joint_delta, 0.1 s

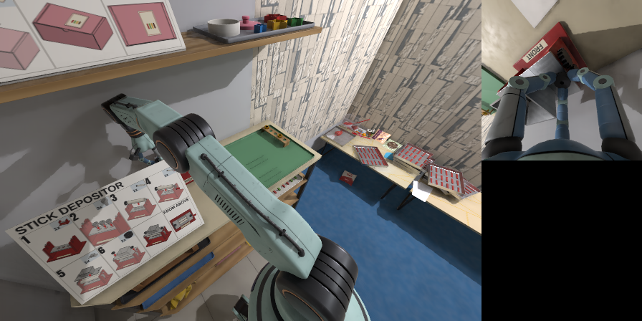R joints -7 53 43 -8 81 -6, 649 46 996, -6 -13 -99, 97 24 -9, 20, tips 0 -18 145, 19 8 146, -12 9 144. Torso joints 290. Base. Camera 30 155 1542, 49 -48 -73, -69 -72 0

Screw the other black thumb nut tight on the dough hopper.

R499500497498503526485t500522487i467489479m519481484 B500500500
